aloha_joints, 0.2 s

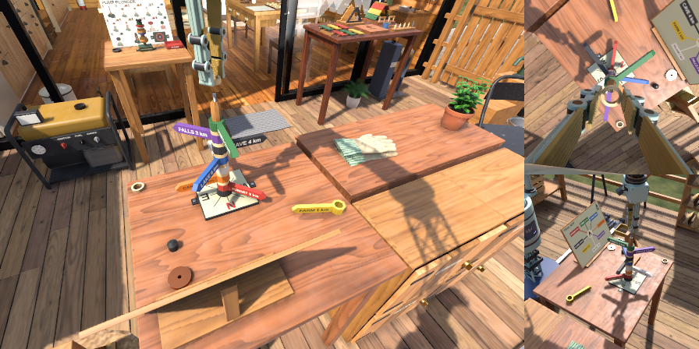R joints 0 39 75 0 66 -45, 920 7 404, 0 0 -100, -71 70 0, 39. Torso joints 148. Base. Camera 350 144 617, 66 -32 -68, -41 -91 3
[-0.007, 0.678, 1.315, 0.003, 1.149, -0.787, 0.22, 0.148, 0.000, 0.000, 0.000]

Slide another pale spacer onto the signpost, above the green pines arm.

[-0.006, 0.687, 1.341, 0.004, 1.114, -0.788, 0.17, 0.148, 0.000, 0.000, 0.000]
